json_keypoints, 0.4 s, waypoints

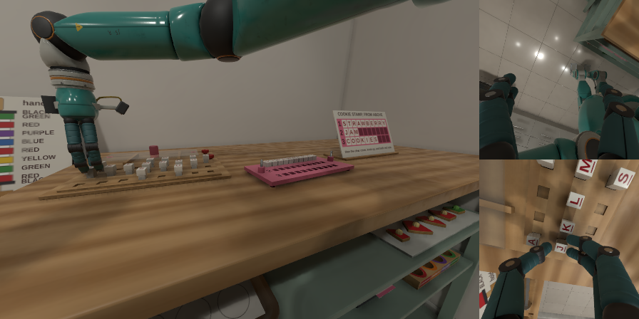R 627 -84 44, 1 0 -100, -99 17 -1, 22, tips 0 -20 146, 12 19 147, -12 19 147. L 289 332 258, 0 0 -100, 0 -100 0, 126, tips 0 75 145, 12 -74 147, -12 -74 147. Base. Head -46 14. Camera 163 -67 134, 68 -70 -24, -72 -70 0
{"right": {"points": [626.0, -84.1, 163.8, 647.3, -87.3, 43.9, 606.2, -80.3, 43.6], "thumb": [0.0, -19.8, 145.8], "index": [11.5, 19.2, 146.5], "middle": [-11.5, 18.8, 146.8]}, "left": {"points": [288.6, 331.6, 377.7, 288.7, 258.5, 257.8, 288.6, 404.6, 257.7], "thumb": [0.0, 75.1, 145.4], "index": [11.5, -74.1, 146.5], "middle": [-11.5, -74.1, 146.5]}, "base": [0.0, 0.0, 0.000], "head": [-0.800, 0.245]}

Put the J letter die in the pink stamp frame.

{"right": {"points": [626.0, -84.0, 162.0, 636.7, -85.5, 42.0, 617.0, -82.1, 41.9], "thumb": [0.0, -11.9, 143.9], "index": [11.5, 13.7, 145.5], "middle": [-11.5, 12.2, 145.0]}, "left": {"points": [288.5, 331.6, 377.8, 288.7, 258.6, 257.8, 288.5, 404.7, 257.7]}}
